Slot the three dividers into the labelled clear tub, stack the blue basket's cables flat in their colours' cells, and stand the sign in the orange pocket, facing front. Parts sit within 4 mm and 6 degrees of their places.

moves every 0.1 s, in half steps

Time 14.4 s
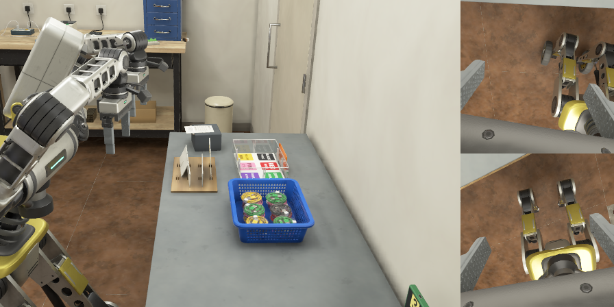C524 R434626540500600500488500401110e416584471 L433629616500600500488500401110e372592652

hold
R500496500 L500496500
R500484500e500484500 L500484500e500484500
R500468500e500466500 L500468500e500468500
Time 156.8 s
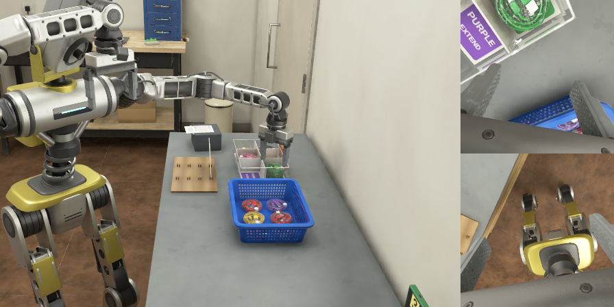C524 R431599542500600500431500428110e376556497 L546677625500600500580500440077e484623662

L503502398
L502502400500498500500
L502504400
L502504402
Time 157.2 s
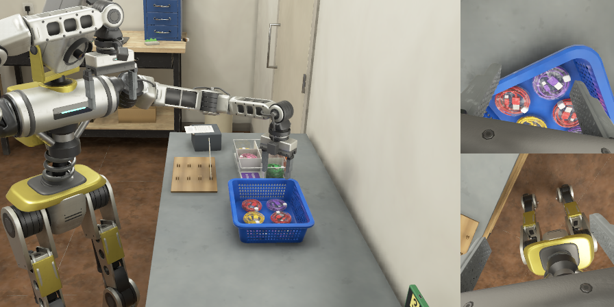C524 R431599542500600500431500428110e376556497 L546677603500600501581500441077e490632647

L501508424
L500510453
L501508478
hold
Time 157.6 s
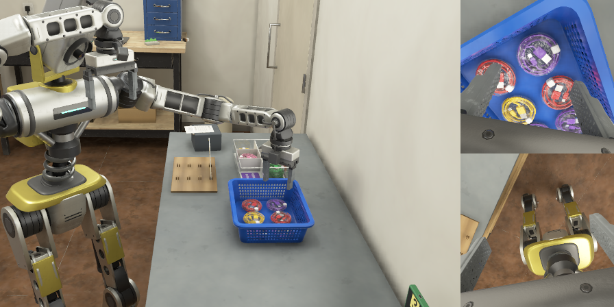C524 R431599542500600500431500428110e376556497 L547679591500600501581500441077e493635638

hold
hold
L500500500500498500500
L500506500
L499530502499496502500
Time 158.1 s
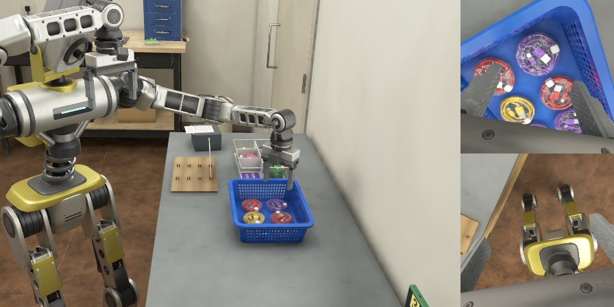C524 R431599542500600500431500428110e376556497 L547679591500600501581500442077e493635638

L500556503499494502500
L503570502500494500500
L502572501498494499500
L500562500
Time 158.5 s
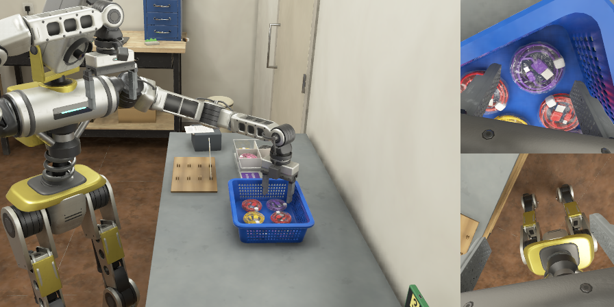C524 R432599542500600500431500428110e376556497 L547693591500600500584500445077e491639637

L500548500500498500500
L500528500
hold
L500502500500500500475
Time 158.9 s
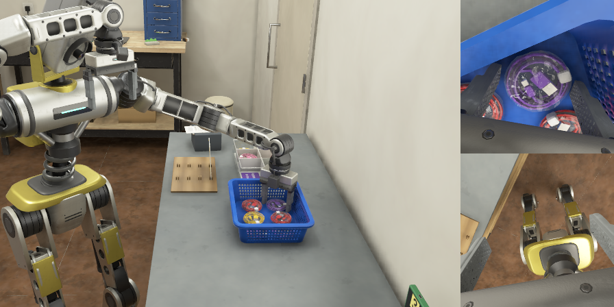C524 R431599542500600500431500428110e376556497 L547700591500600500584500446077e491642636

hold
hold
hold
hold
hold
